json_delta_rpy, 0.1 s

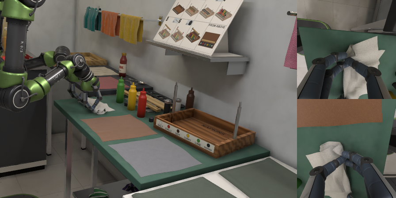R 409 -87 25, 8 0 -100, -100 0 -8, 0, tips 0 -10 142, 12 -3 145, -12 2 143. L 410 81 25, 9 0 -100, 100 0 9, 0, tips 0 5 141, 12 -7 142, -12 4 145. Base. Camera -183 -1454 532, 53 80 -28, 84 -53 10

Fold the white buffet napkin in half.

{"right": {"rotation": {"roll": 0.0, "pitch": -0.3, "yaw": 0.0}}, "left": {"position": {"x": 1.1, "y": 0.0, "z": 0.7}}}
